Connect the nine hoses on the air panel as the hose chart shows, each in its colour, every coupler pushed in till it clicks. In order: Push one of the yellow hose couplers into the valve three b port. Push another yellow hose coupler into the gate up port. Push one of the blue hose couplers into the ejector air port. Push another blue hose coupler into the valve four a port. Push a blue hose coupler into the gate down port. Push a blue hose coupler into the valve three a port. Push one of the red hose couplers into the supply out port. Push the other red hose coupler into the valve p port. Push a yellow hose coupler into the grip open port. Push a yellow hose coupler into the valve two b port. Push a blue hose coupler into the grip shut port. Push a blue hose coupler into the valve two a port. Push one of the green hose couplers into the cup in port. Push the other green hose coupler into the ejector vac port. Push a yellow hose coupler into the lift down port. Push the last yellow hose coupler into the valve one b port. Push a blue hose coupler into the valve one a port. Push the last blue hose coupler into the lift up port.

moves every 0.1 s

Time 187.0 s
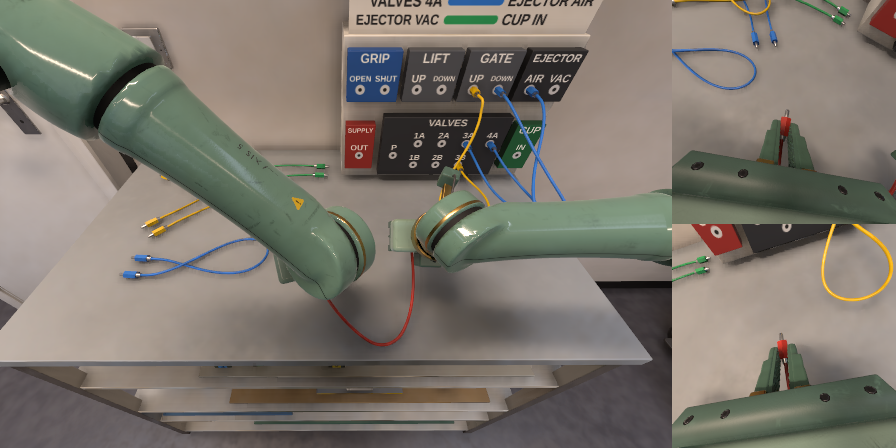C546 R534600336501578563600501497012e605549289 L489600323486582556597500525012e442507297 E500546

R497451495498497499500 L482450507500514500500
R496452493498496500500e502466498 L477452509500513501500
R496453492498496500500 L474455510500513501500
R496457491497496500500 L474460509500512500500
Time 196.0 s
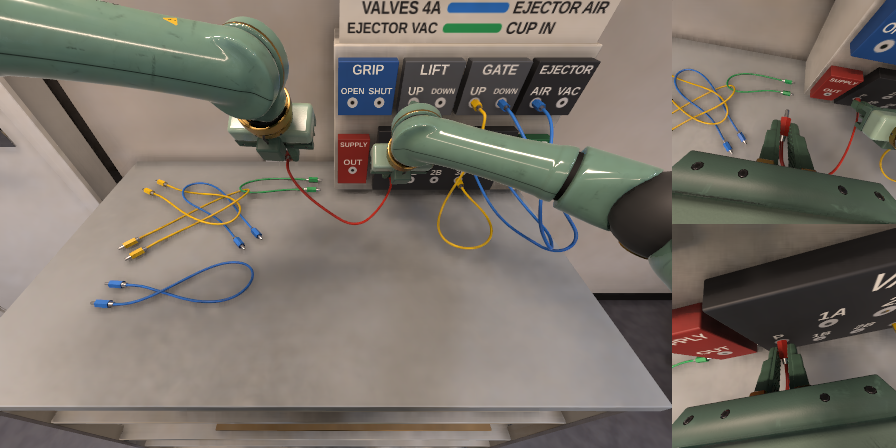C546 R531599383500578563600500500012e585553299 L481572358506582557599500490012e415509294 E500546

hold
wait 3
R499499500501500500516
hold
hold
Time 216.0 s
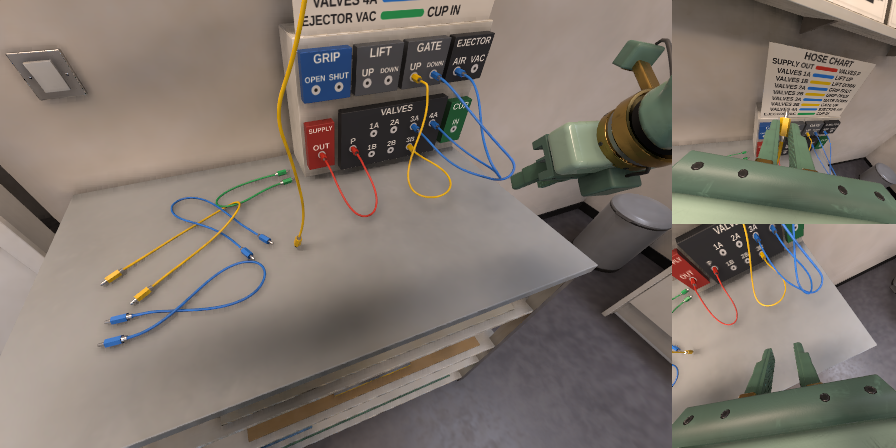C546 R569564330495582557600500509028e630536259 L500477343501531595600500499013e432484279 E500546

hold
hold
hold
hold
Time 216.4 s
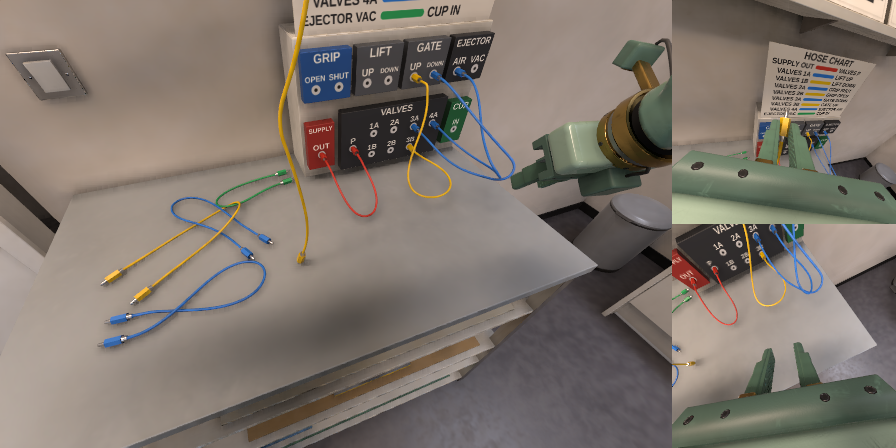C546 R569564330495582557600500509028e630536259 L500477343501531595600500499013e432484279 E500546

hold
hold
hold
hold
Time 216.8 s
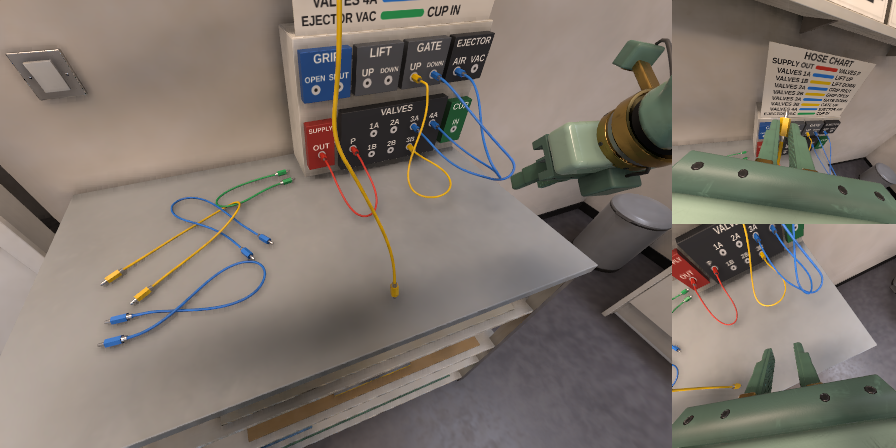C546 R569564330495582557600500509028e630536259 L500477343501531595600500499013e432484279 E500546

hold
hold
hold
hold
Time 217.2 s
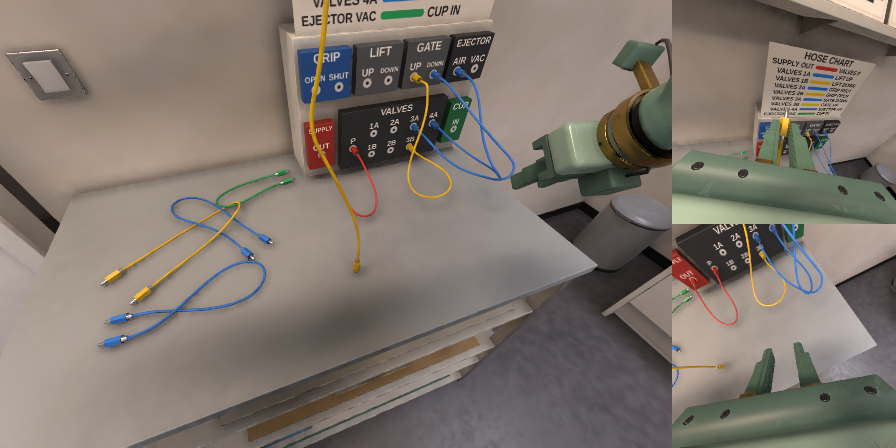C546 R569564330495582557600500509028e630536259 L500477343501531595600500499013e432484279 E500546

hold
hold
hold
hold
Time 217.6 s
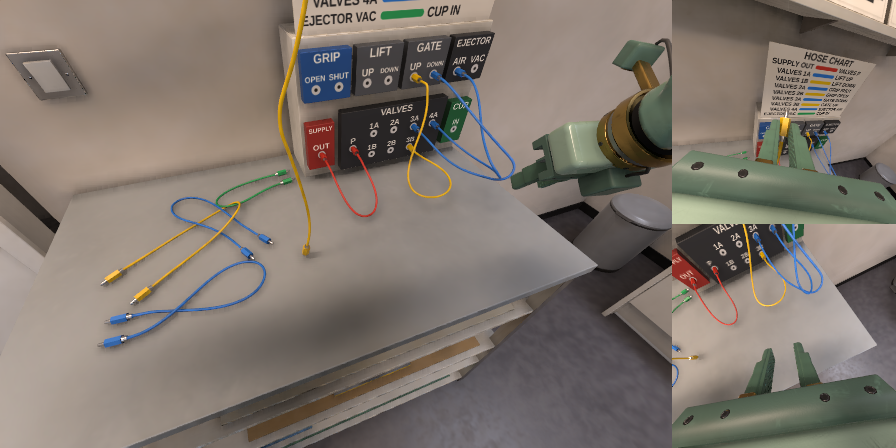C546 R569564330495582557600500509028e630536259 L500477343501531595600500499013e432484279 E500546

hold
hold
hold
hold
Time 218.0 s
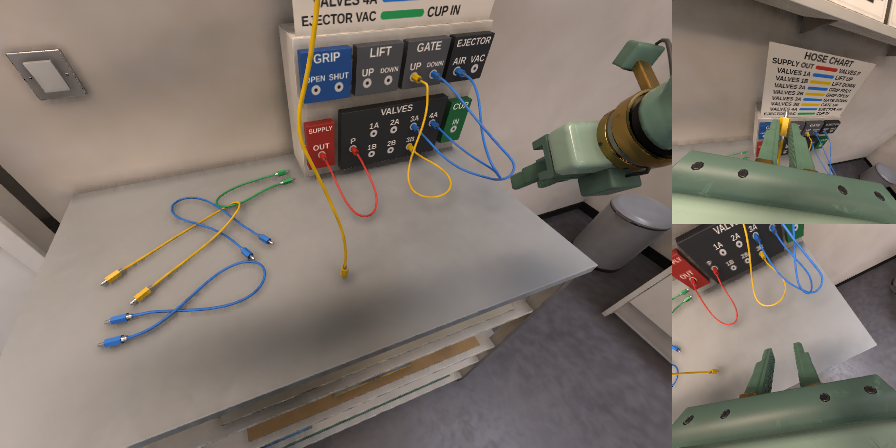C546 R569564330495582557600500509028e630536259 L500477343501531595600500499013e432484279 E500546

hold
hold
hold
hold
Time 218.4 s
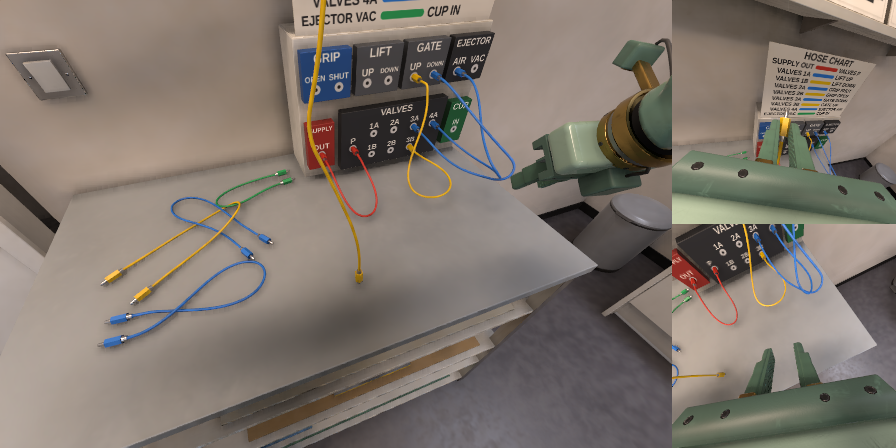C546 R569564330495582557600500509028e630536259 L500477343501531595600500499013e432484279 E500546

hold
hold
hold
hold
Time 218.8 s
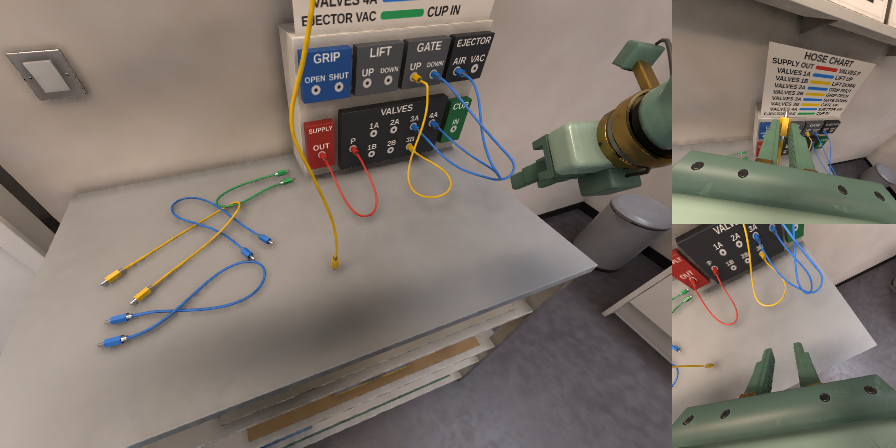C546 R569564330495582557600500509028e630536259 L500477343501531595600500499013e432484279 E500546

hold
hold
hold
hold
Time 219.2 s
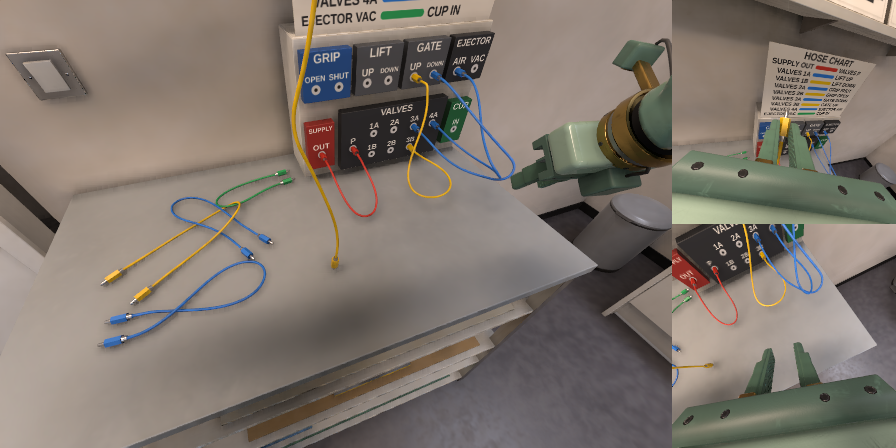C546 R569564330495582557600500509028e630536259 L500477343501531595600500499013e432484279 E500546

hold
hold
hold
hold
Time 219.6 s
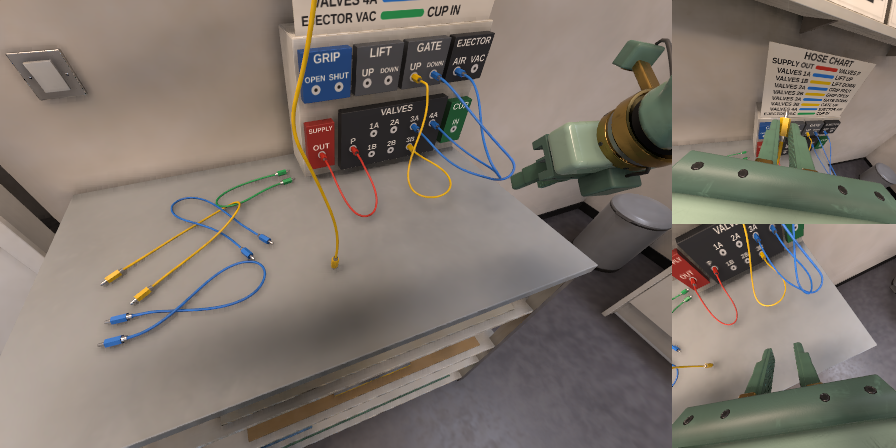C546 R569564330495582557600500509028e630536259 L500477343501531595600500499013e432484279 E500546

hold
hold
hold
hold
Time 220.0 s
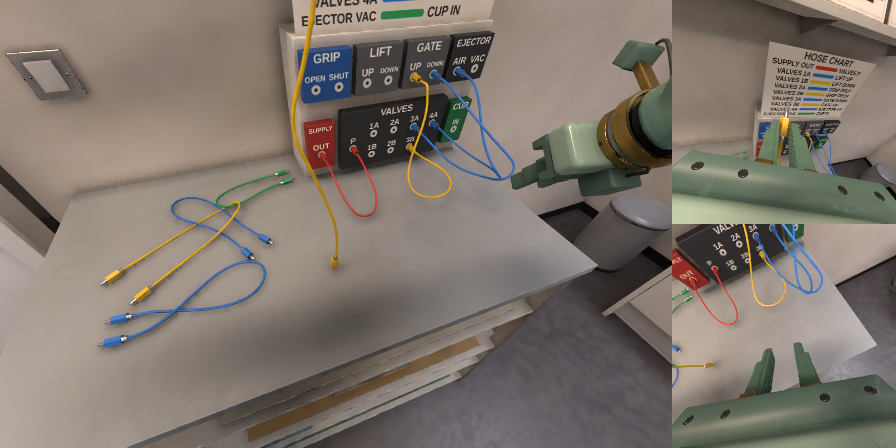C546 R569564330495582557600500509028e630536259 L500477343501531595600500499013e432484279 E500546

B501494507
B503482521
B505469534
B506461542
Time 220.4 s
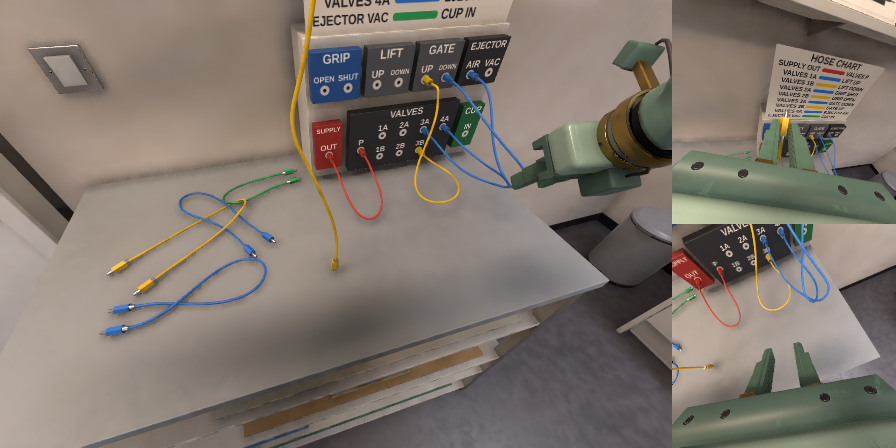C546 R569564330495582557600500509028e631536259 L500477343501531595600500499013e433484279 E500546

L502500500 B506461544
B505467538
B504477526
B502489512
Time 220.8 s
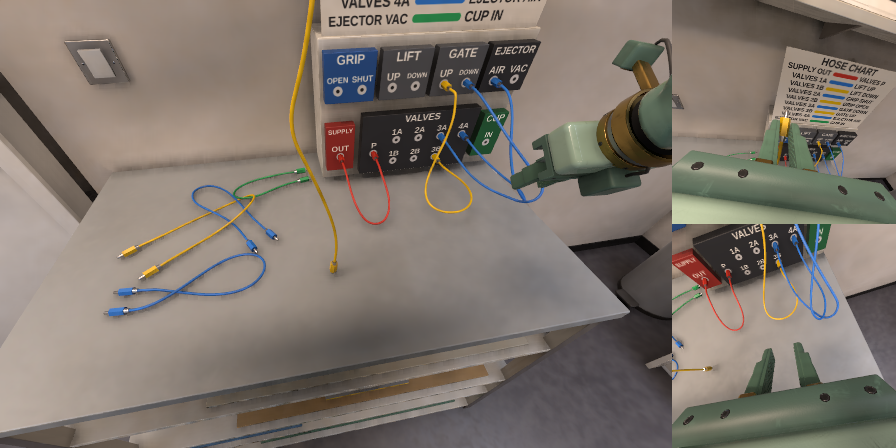C546 R568564330495582557600500509028e630536258 L500477343501531595600500499013e431484279 E500546

B500489512
B499479522
B499468533
B499463539
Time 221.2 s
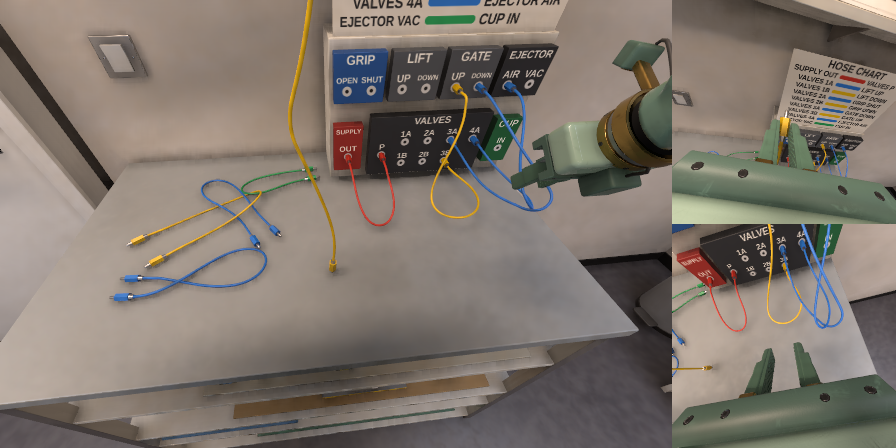C546 R569564330495582557600500509028e629536257 L500477343501531595600500499013e431484280 E500546

B500463540
B500469535
B499479524
B499490510
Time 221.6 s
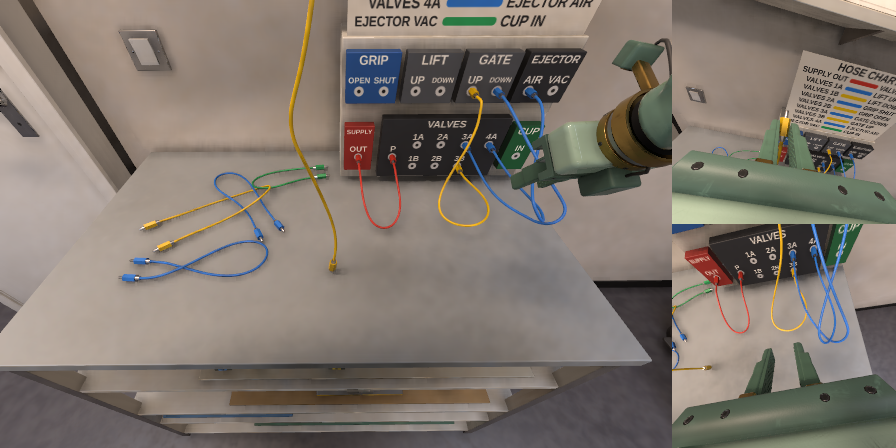C546 R568564330495582557600500509028e630536259 L500477343501531595600500499013e431484279 E500546

hold
hold
hold
hold
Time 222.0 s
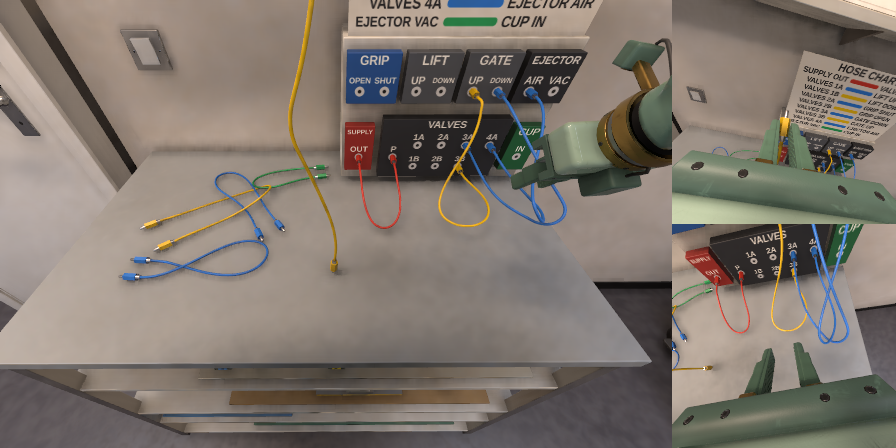C546 R569564330495582557600500509028e630536259 L500477343501531595600500499013e432484279 E500546

hold
hold
hold
hold
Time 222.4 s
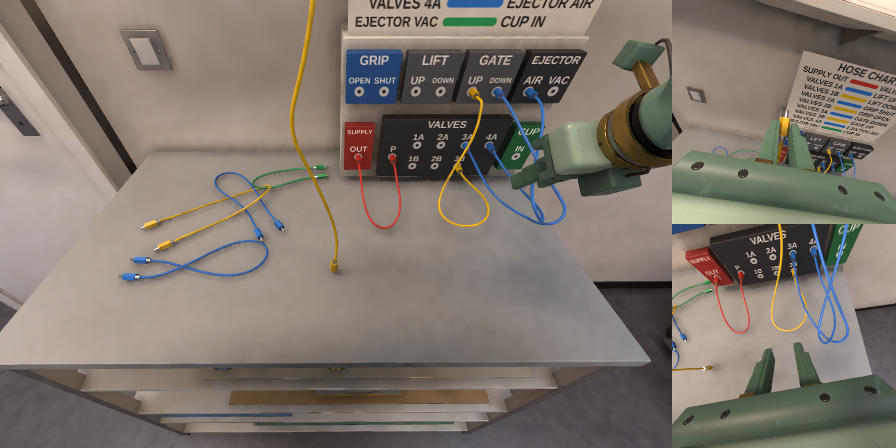C546 R569564330495582557600500509028e630536259 L500477343501531595600500499013e432484279 E500546

hold
L502499501
L512499510
L523499520
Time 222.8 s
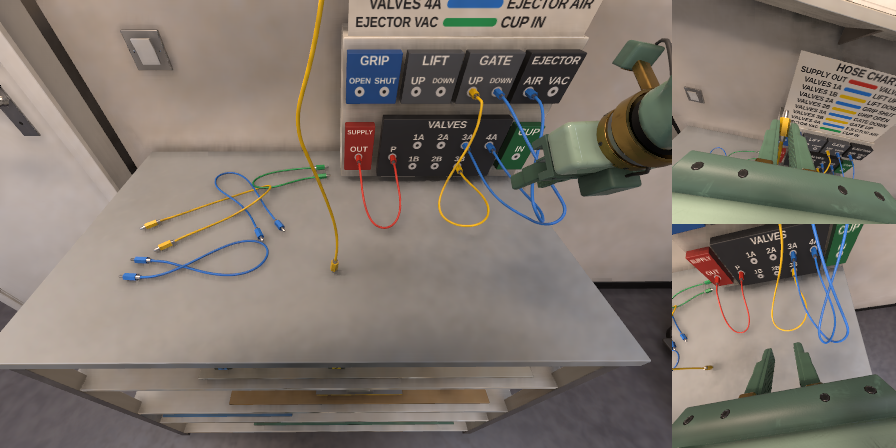C546 R569564330495582557600500509028e631536259 L504477346501531595600500499013e435484280 E500546

L527499523
L524499521
L519498515
L513499510
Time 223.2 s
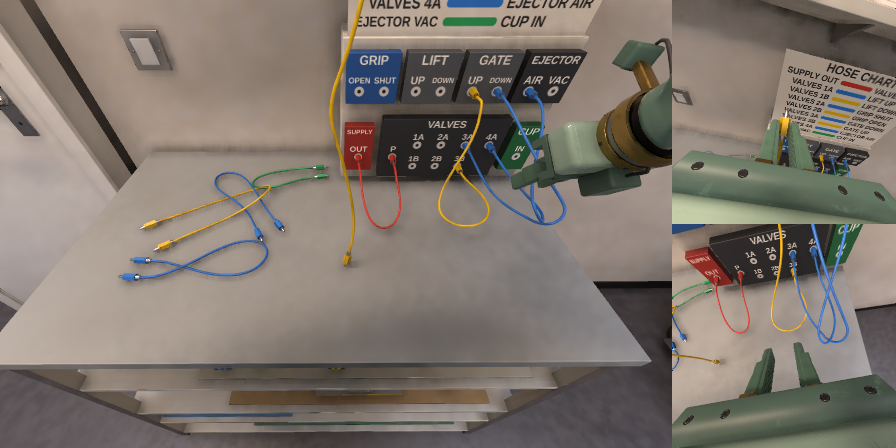C546 R569564330495582557600500509028e630536259 L514477354501531595600500499013e448487282 E500546

L507501505
L502503501
L499505500
L499505500
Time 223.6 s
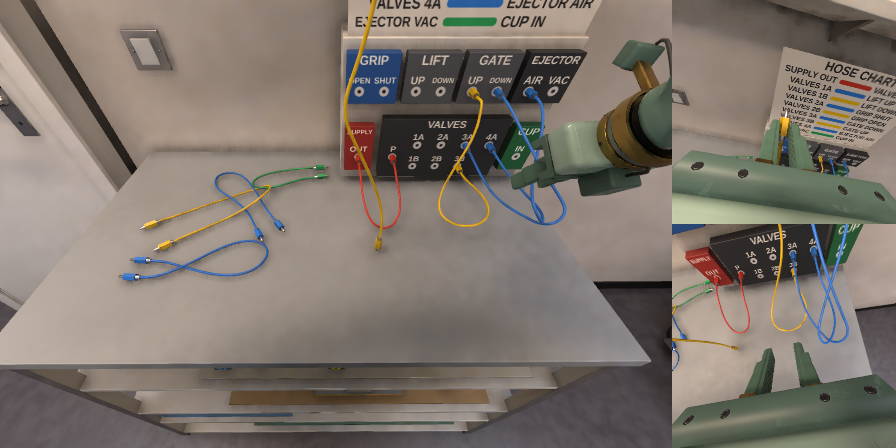C546 R569564330495582557600500509028e630536259 L515479355501531595600500499013e450489283 E500546

L500505499
L500505499
L500505499
L500504499
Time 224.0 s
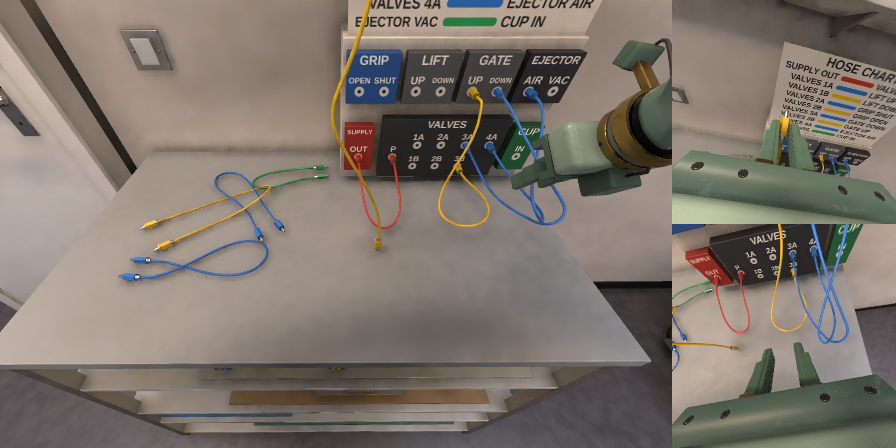C546 R569564330495582557600500509028e630536259 L515481355501531595600500499013e449489284 E500546

L499504500
L500504500
L500503499
L500503499
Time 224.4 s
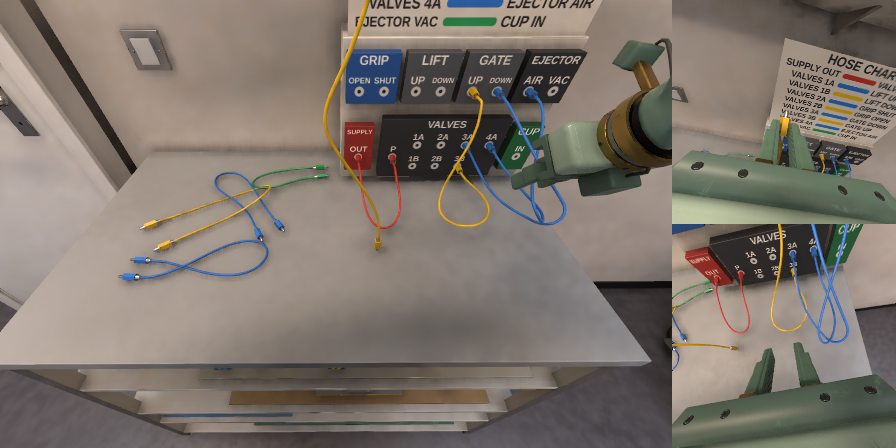C546 R569564330495582557600500509028e630536259 L515483355501531595600500499013e448490285 E500546

L499504499
L499505499
hold
hold
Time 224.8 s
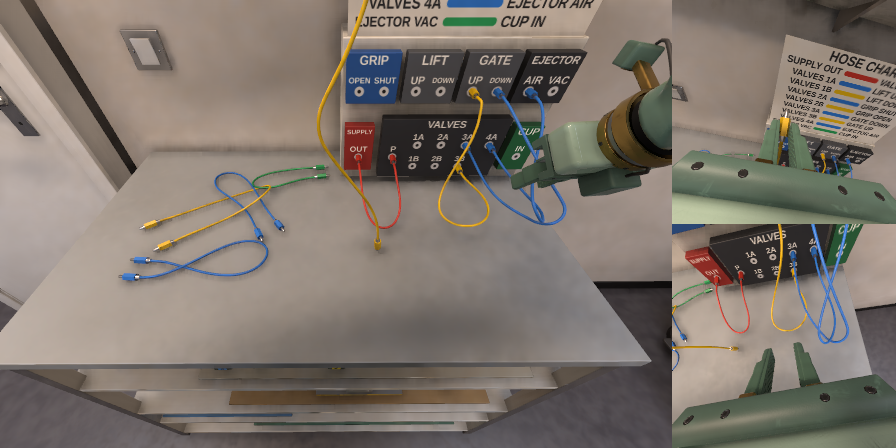C546 R569564330495582557600500509028e630536259 L515485355501531595600500499013e447490285 E500546

hold
hold
hold
L501499500
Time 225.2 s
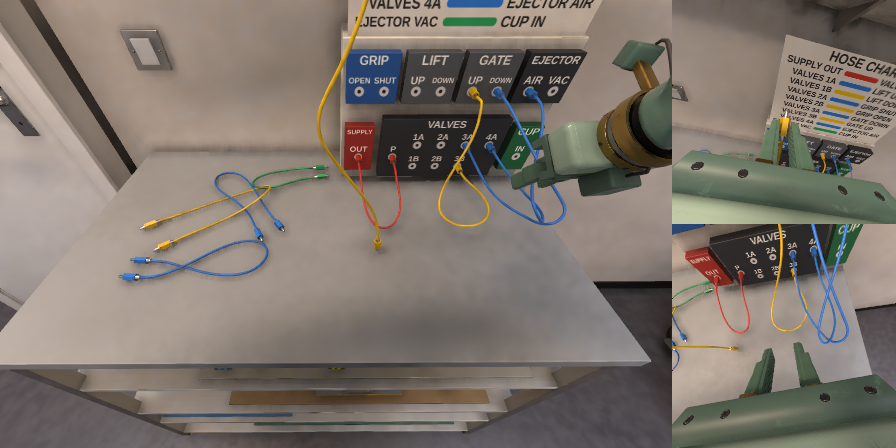C546 R569564330495582557600500509028e630536259 L515485355501531595600500499013e447490285 E500546

hold
hold
hold
hold
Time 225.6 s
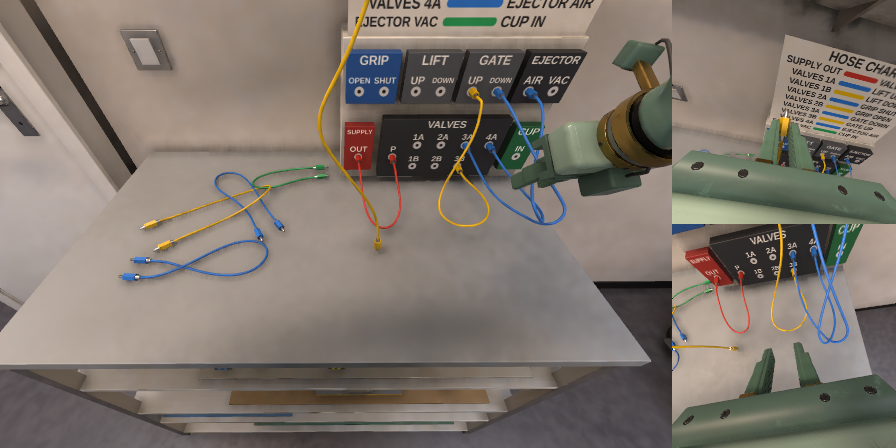C546 R569564330495582557600500509028e630536259 L515485356501531595600500499013e448490285 E500546

L500514488497499500500
L500530477493499500500
L499539470491498500500
L499545467490498500500e493494495
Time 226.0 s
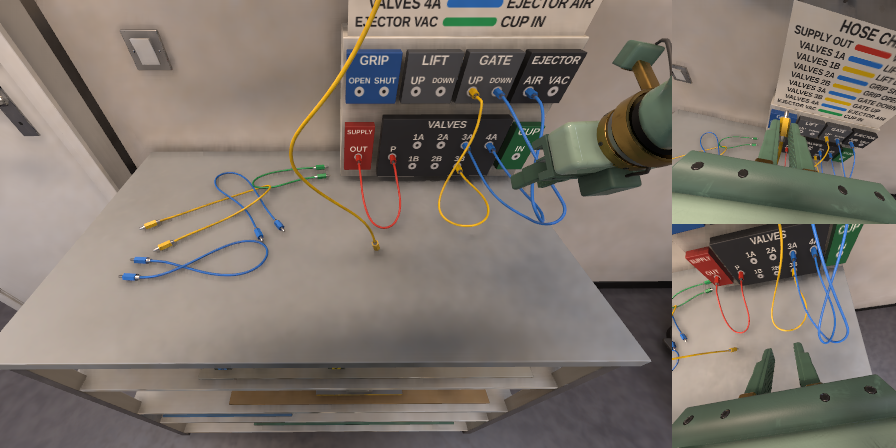C546 R569564330495582557600500509028e630536259 L515498345500540592600500501013e445490285 E500546

L496549467488498500500
L492551469487497500500
L485550473487496499500
L478550478486496499500
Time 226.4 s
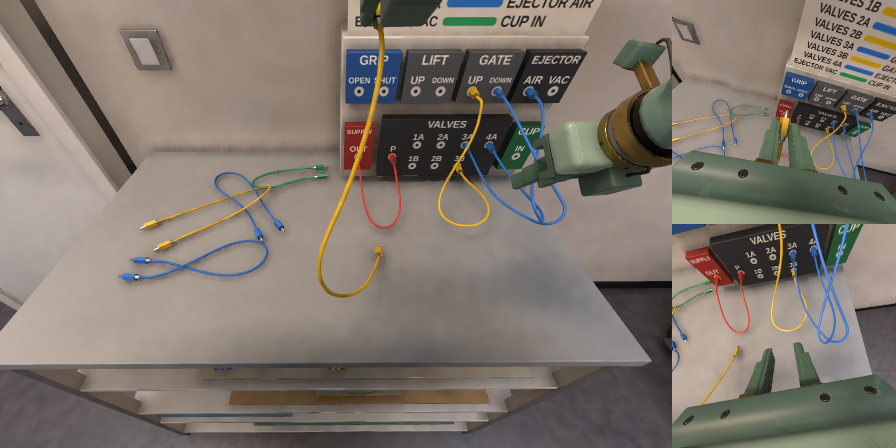C546 R569564330495582557600500509028e630536259 L510520333496555583600499505013e440488284 E500546

L471549483486496499500
L465548488486496499500
L461545494486496499500e467517510
L459542498487496499500e465522511
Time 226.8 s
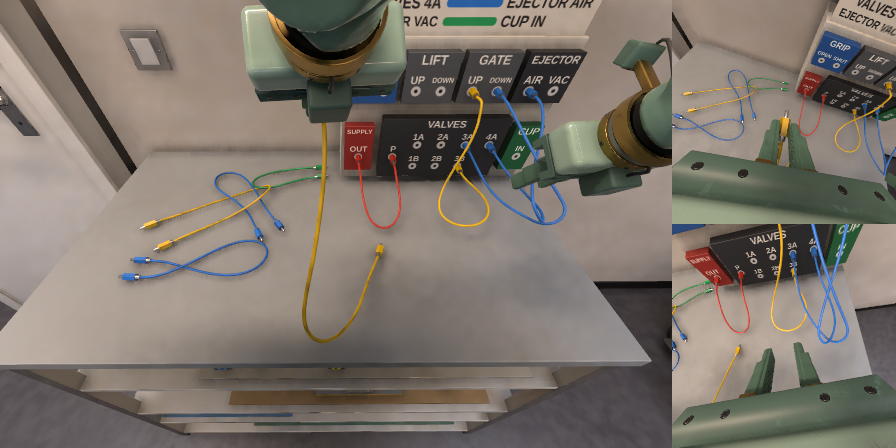C546 R569564330495582557600500509028e630536259 L494540329493571570599499510013e428492287 E500546

L461538499488496499500
L464533499489496499500
L469528499491497499500
L475523500493498499500
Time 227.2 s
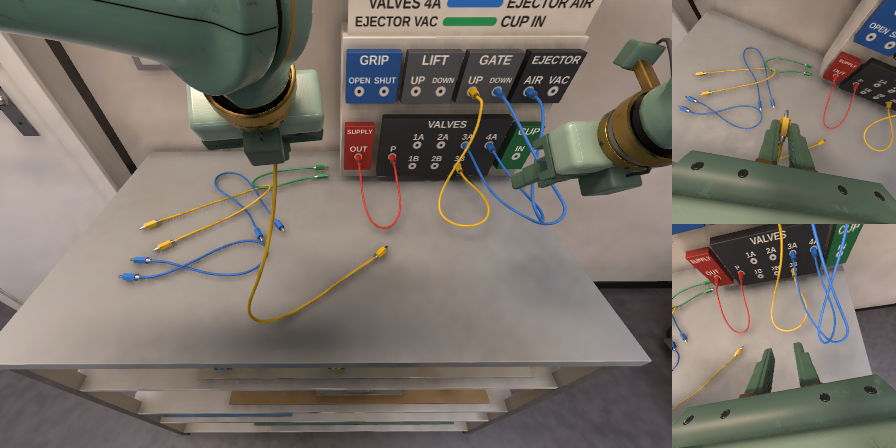C546 R569564330495582557600500509028e630536259 L479555329492580559599499515013e414501289 E500546

L486512500496498500500
L496503499
hold
hold
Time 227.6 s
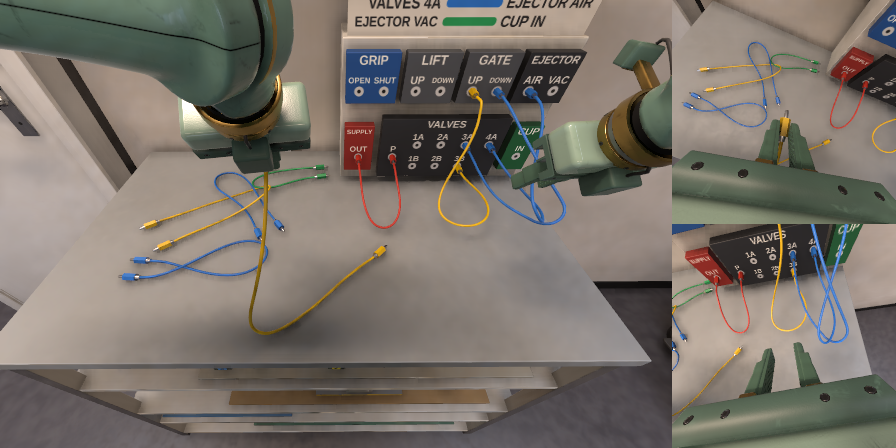C546 R569564330495582557600500509028e630536259 L477557329490582557599500516013e411503289 E500546

hold
hold
R489509504500507500503
R477520508500515500500
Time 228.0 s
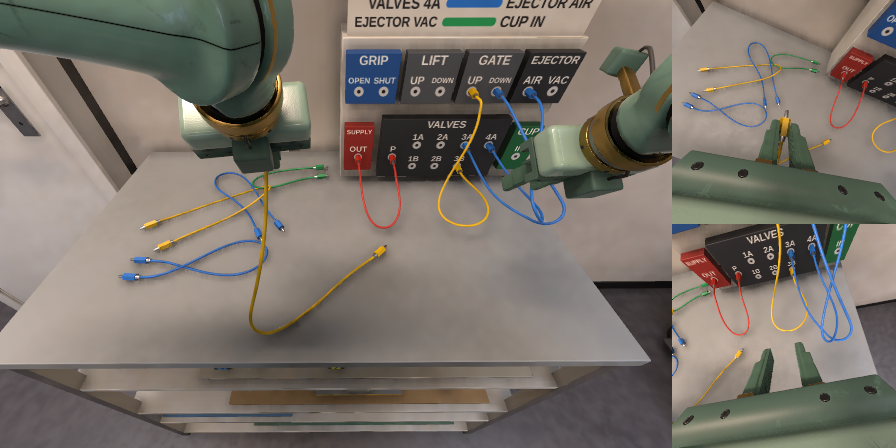C546 R565567331499582557600500501031e629536262 L477556329490582557599500516013e411503290 E500546

R469527511500519500500
R467530512500521500500
R468535510501521500500
R469539509501520500500
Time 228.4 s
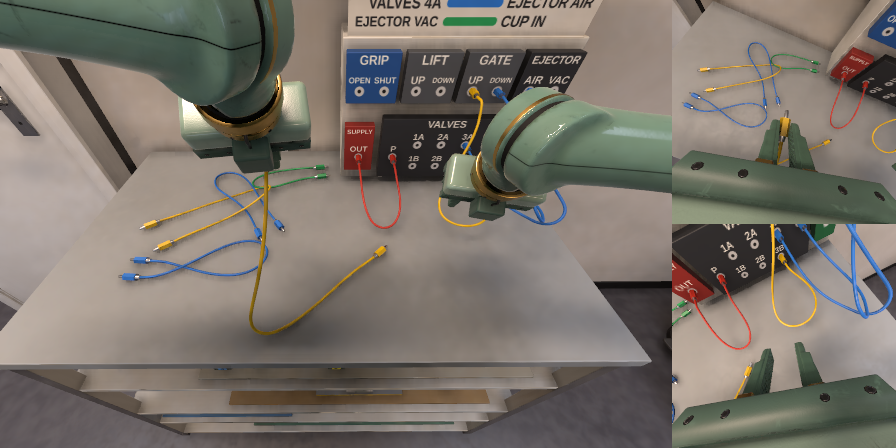C546 R551582336517582555596500470031e614536282 L477557329490582557599500516013e411503289 E500546

R470541508500517500500
R471540507500514500500
R469536505500511500500
R466531503500507501500
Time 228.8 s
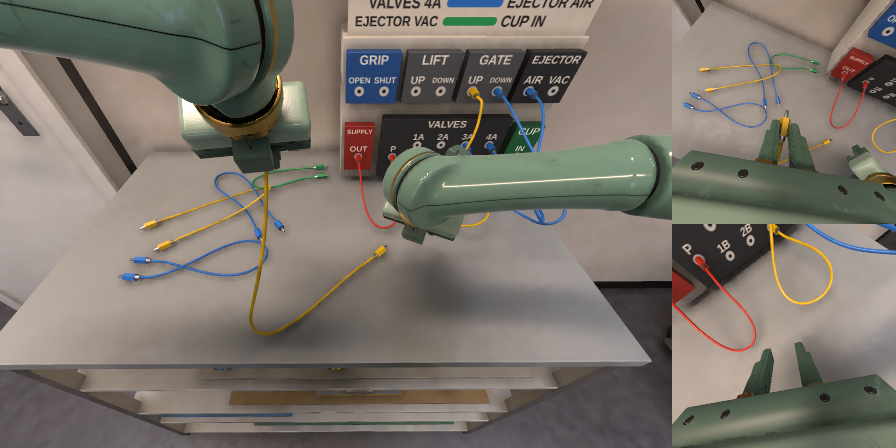C546 R538599340528582550588499452031e595540296 L477557329490582557599500516013e411503289 E500546

R466524502500504501500
R469518501500502500500
R474513500500501500500
R479510499
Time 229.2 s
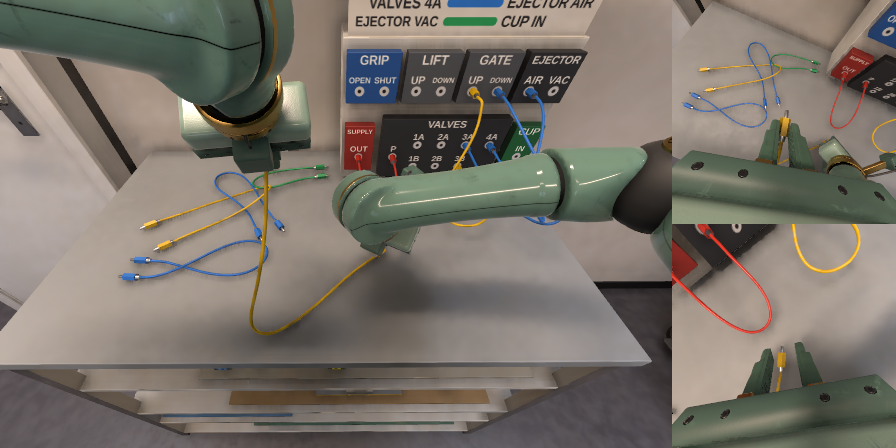C546 R525607340530582549586499449031e580545302 L477557329490582557599500516013e411503289 E500546

R488505499
hold
hold
hold
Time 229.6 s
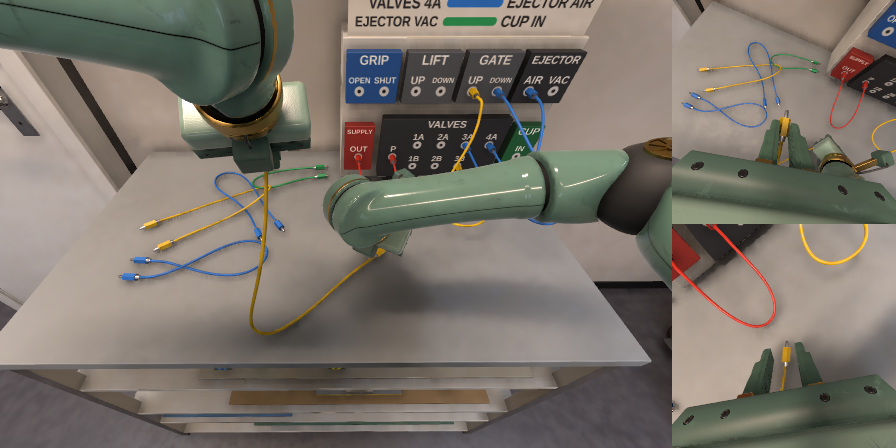C546 R523608340530582549586499449031e577546302 L477557329491582557599500516013e411503289 E500546

hold
R500508500
R500516500
R499518500
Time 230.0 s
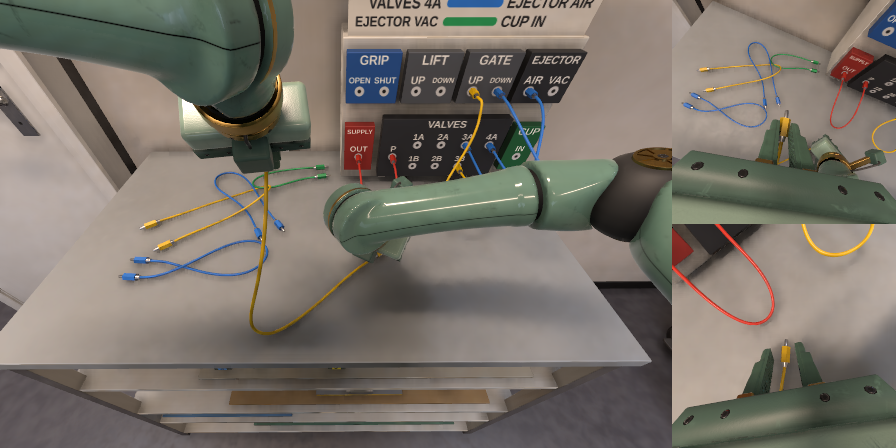C546 R523612340530582549586499449031e577548302 L477557329491582557599500516013e411503289 E500546

R499516500
R500513499
R500509499
R500505499
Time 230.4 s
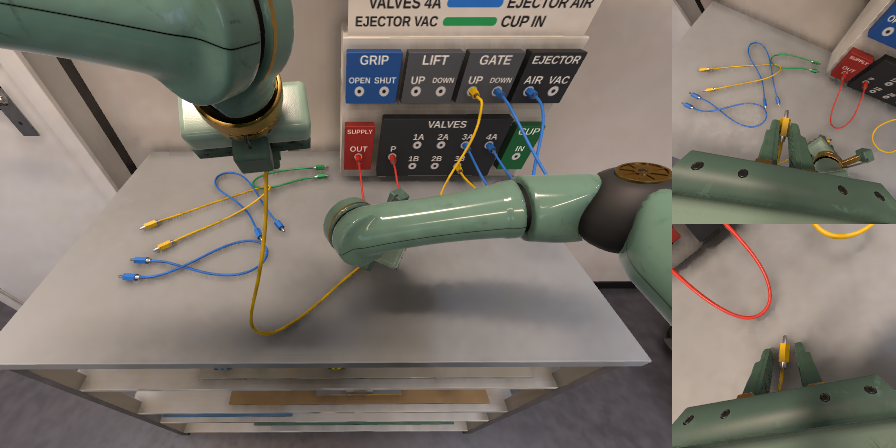C546 R523618340530582549586499449031e576553302 L477557329491582557599500516013e411503289 E500546

hold
hold
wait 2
R500500499500500500469
hold
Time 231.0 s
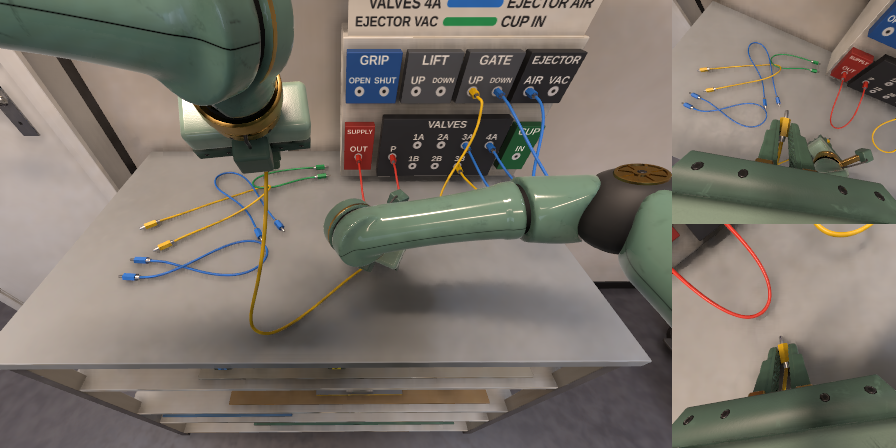C546 R523618340529582549586500449013e576553302 L477557329491582557599500516013e411503289 E500546

hold
hold
R504492500500497500500 L499501500500502500500
R509479500500492500500 L496503501500504500500
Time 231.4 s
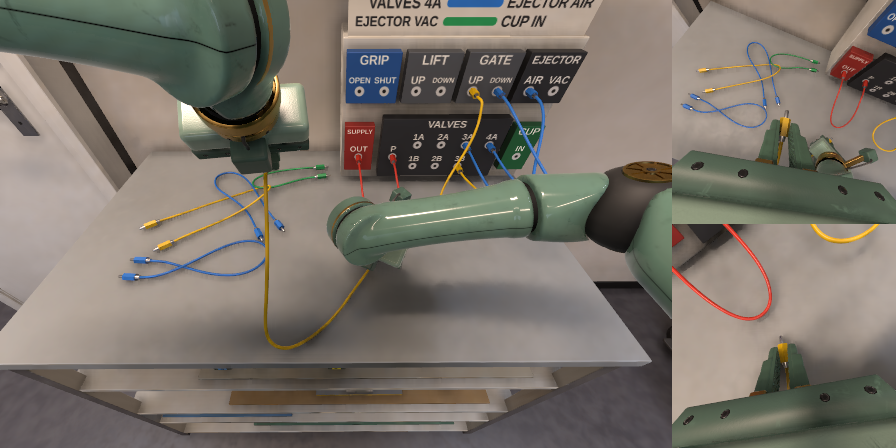C546 R524615340528582550588500452012e577552302 L477557329492582557599500514013e410504289 E500546

R513466500500487500500 L494504501500505500500
R514458498500484500500 L493505501500506500500
R512454495500483500500 L493506501500507500500
R509451492500483500500 L493506501500507500500
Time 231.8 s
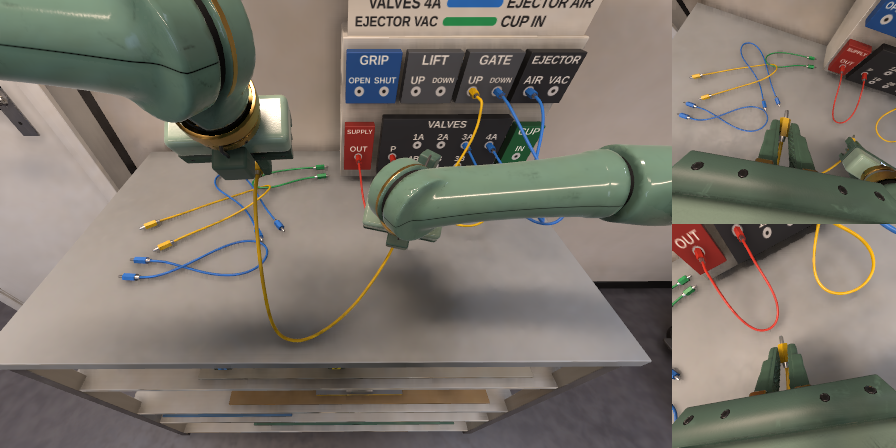C546 R529597339514582556597500475012e591543298 L474560330497582557600500505013e404509289 E500546

R506450490500484500500 L493506501500507500500
R503451488500486500500 L493506500500506500500
R501454487500487500500 L494505501500506500500
R500458487499488499500 L494505501500506500500
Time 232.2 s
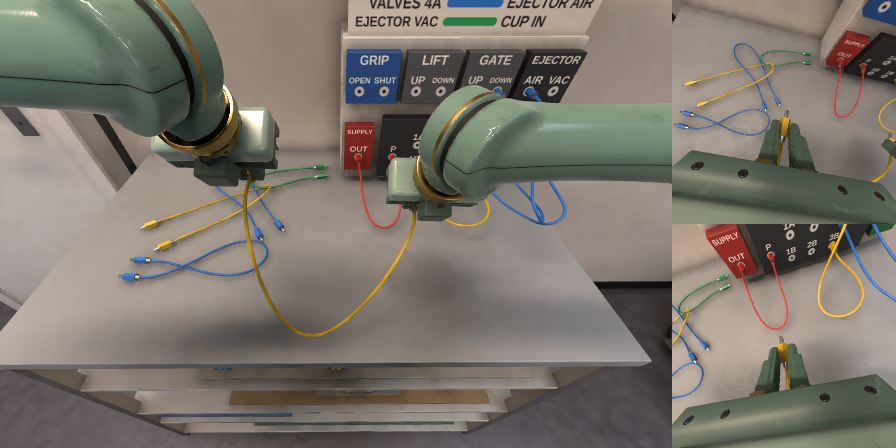C546 R531576334502582558600500497012e601533292 L471562331503582557600500495013e398514288 E500546

R500463489499489499500 L495505501500505500500
R500468491500491500500 L495504500500505500500
R500477493500493500500 L496502500500504500500
R500489497500497500500 L498501500
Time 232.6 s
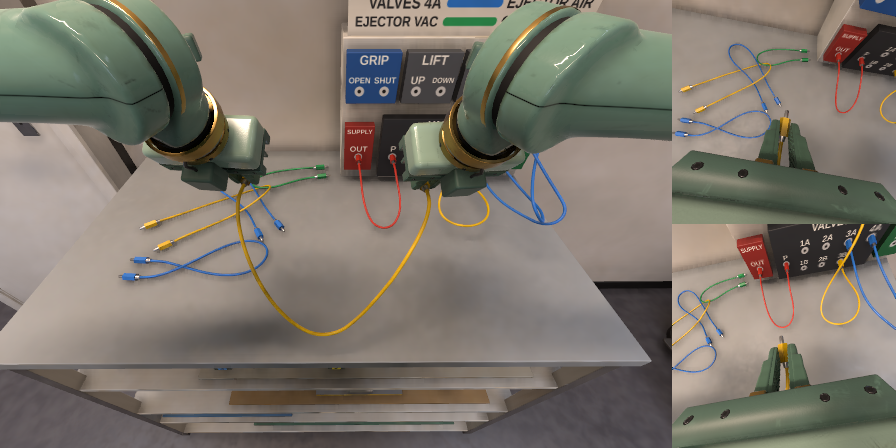C546 R531564330495582557600500509012e605526288 L469564331507582557599500488013e394518287 E500546

hold
R500500500
hold
hold
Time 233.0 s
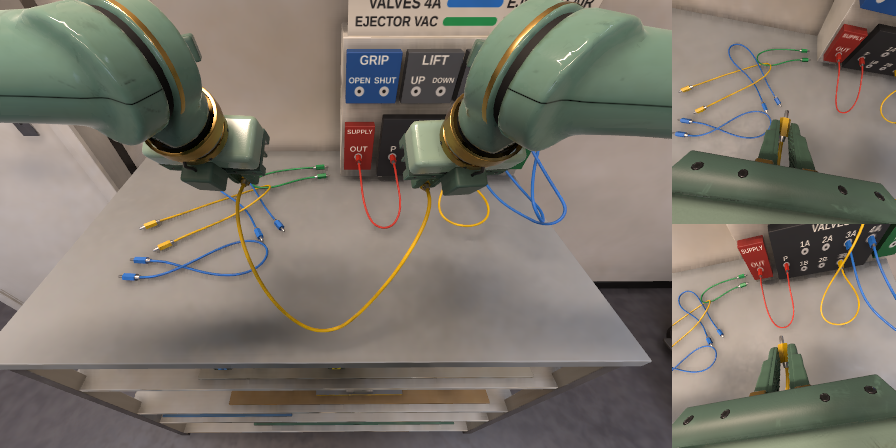C546 R531564330495582557600500509012e605526288 L469564331507582557599500488013e394519287 E500546

hold
hold
hold
hold
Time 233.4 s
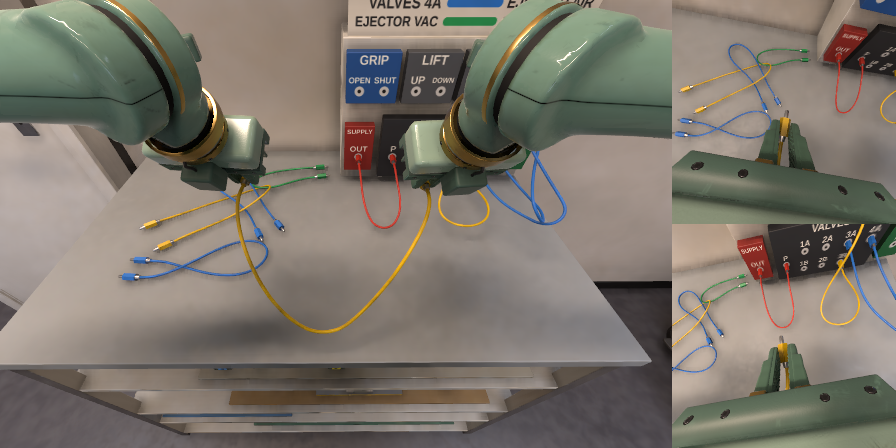C546 R531564330495582557600500509012e605526288 L469564331507582557599500488013e394519287 E500546

hold
hold
B502498500
B506496500
L501500500 B511493501
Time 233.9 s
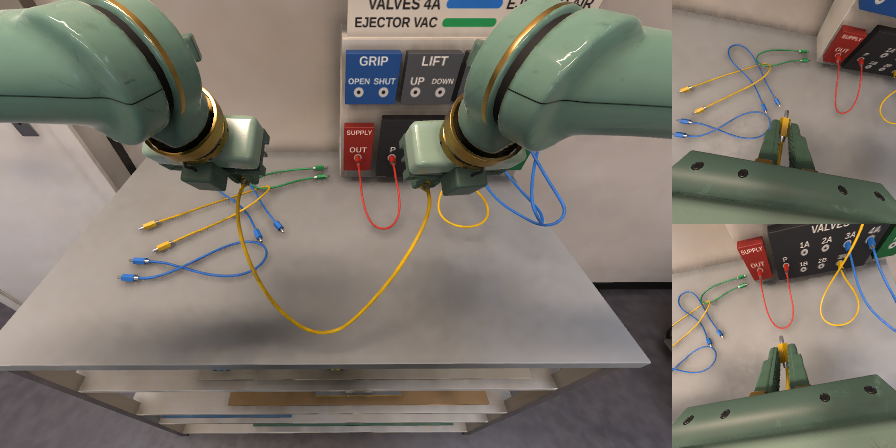C546 R531564330495582557600500509012e606526289 L469564331507582557599500488013e394519288 E500546

B516490501
B519488501
B519488501
B518488501
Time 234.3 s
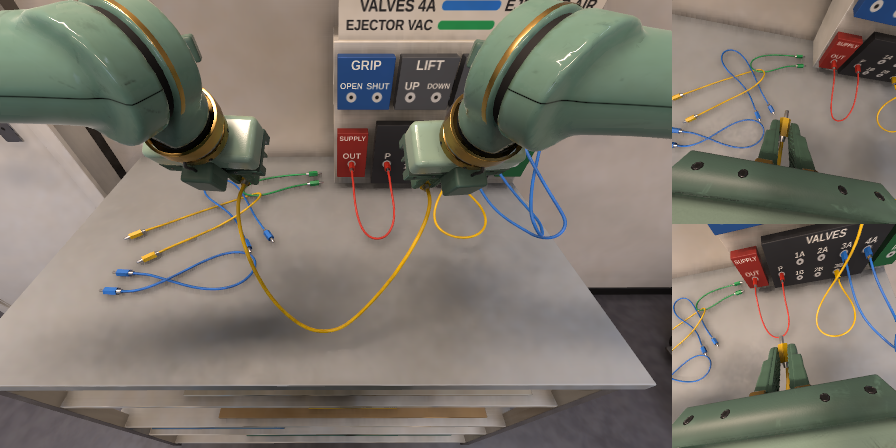C546 R531564330495582557600500509012e606526289 L469564331507582557599500488013e394519288 E500546

B516490501
B512493501
B507496501
hold
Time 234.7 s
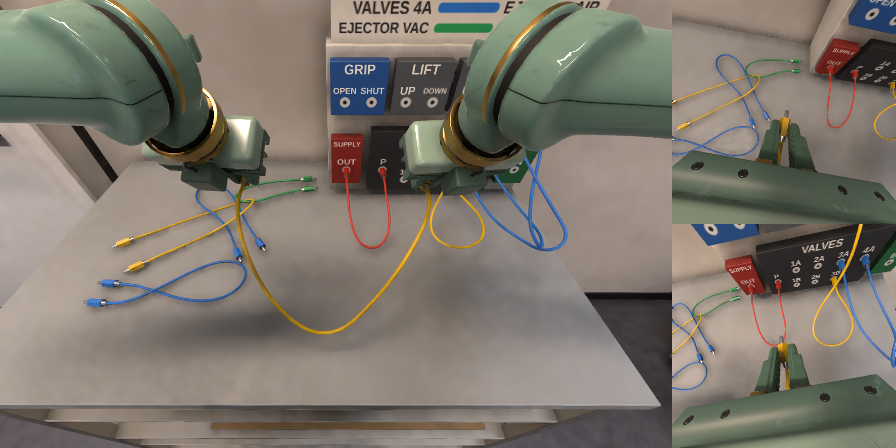C546 R531564330495582557600500509012e605526287 L469564331507582557599500488013e394518287 E500546

hold
hold
hold
hold
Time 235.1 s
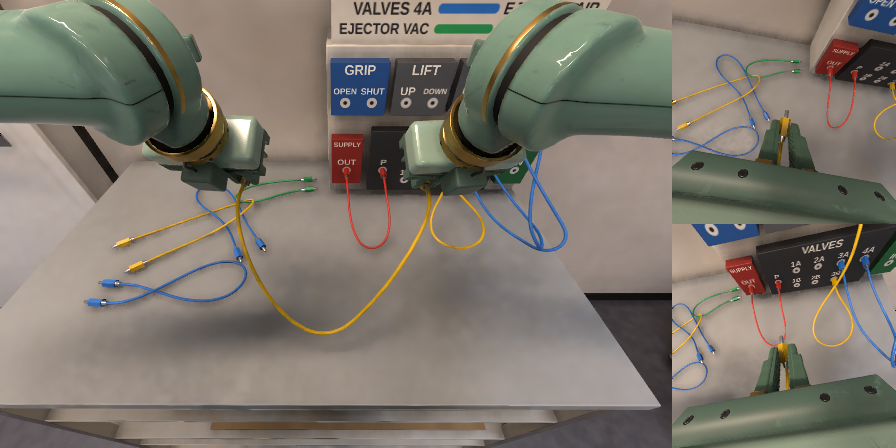C546 R531564330495582557600500509012e605526288 L469564331507582557599500488013e394519287 E500546

hold
hold
hold
R513498511500502500500 L508497505
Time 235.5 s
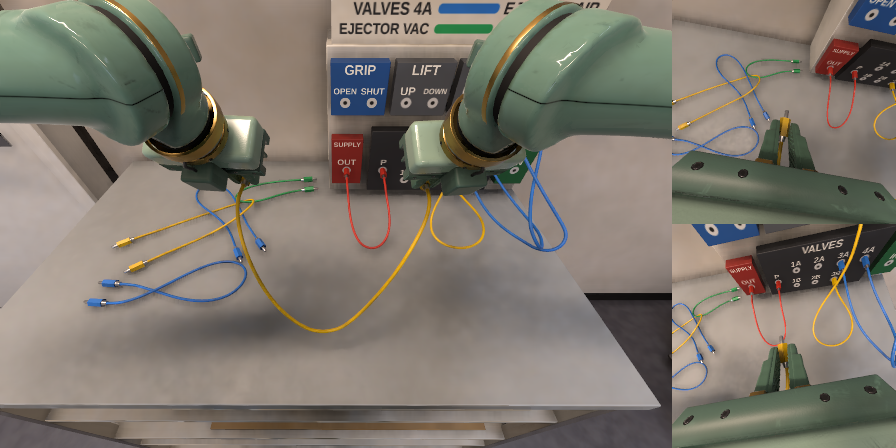C546 R531564330495582557600500509012e605526288 L469564331507582557599500488013e394519287 E500546

R527496522500503500500 L516495511
R537496529500504500500 L522495516
R540498533500505500500 L523494517
R538505533500505500500 L524493518
